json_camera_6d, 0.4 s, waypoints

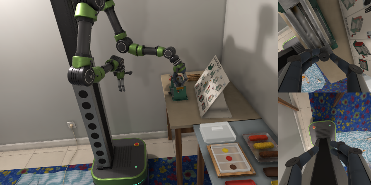R -117 -31 1479, 11 88 47, -2 47 -88, 28, tips 0 -23 146, 12 22 147, -12 22 147. L 294 -69 1489, 12 86 50, 82 20 -54, 25, tips 0 21 146, 12 -21 147, -12 -21 146. Base. Camera 1659, -12 -86 -50
{"right": {"position": [-0.117, -0.031, 1.479], "rotation": [0.994, -0.089, -0.068, -0.018, 0.473, -0.881], "gripper": 0.028, "thumb": [0.000, -0.023, 0.146], "index": [0.012, 0.022, 0.147], "middle": [-0.012, 0.022, 0.147]}, "left": {"position": [0.294, -0.069, 1.489], "rotation": [0.566, -0.472, 0.675, 0.815, 0.200, -0.543], "gripper": 0.025, "thumb": [0.000, 0.021, 0.146], "index": [0.012, -0.021, 0.147], "middle": [-0.012, -0.021, 0.146]}, "base": [0.000, 0.000, 0.000]}

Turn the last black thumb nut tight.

{"right": {"position": [-0.117, -0.031, 1.479], "rotation": [0.992, -0.098, -0.074, -0.018, 0.480, -0.877], "gripper": 0.029, "thumb": [0.000, -0.023, 0.146], "index": [0.012, 0.022, 0.147], "middle": [-0.012, 0.022, 0.147]}, "left": {"position": [0.294, -0.067, 1.490], "rotation": [0.696, -0.430, 0.576, 0.708, 0.276, -0.650], "gripper": 0.017, "thumb": [0.000, 0.019, 0.146], "index": [0.012, -0.014, 0.147], "middle": [-0.012, -0.017, 0.147]}, "base": [0.000, 0.000, 0.001]}
